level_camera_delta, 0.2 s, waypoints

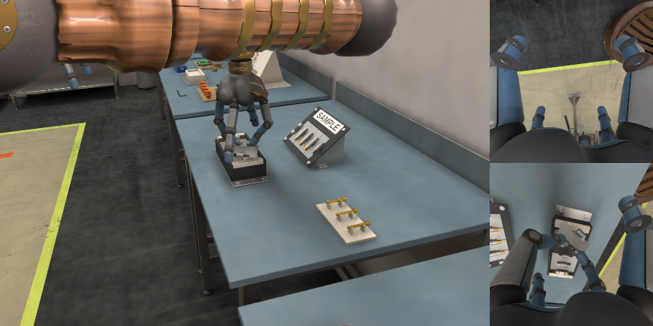R -21 411 939, -1 100 -1, -96 0 29, 35, tips 0 -28 178, 116 0 177, 1 27 178, -123 0 175. L -559 264 1082, 0 100 0, 80 0 -60, 195, tips 0 110 179, 110 0 179, 0 -110 179, -110 0 179. Base. Camera 521, -2 46 89, 100 4 0

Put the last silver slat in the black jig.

R491500535501462499485t500521488i501500499m500472483r494500495 L500500500 B500500500
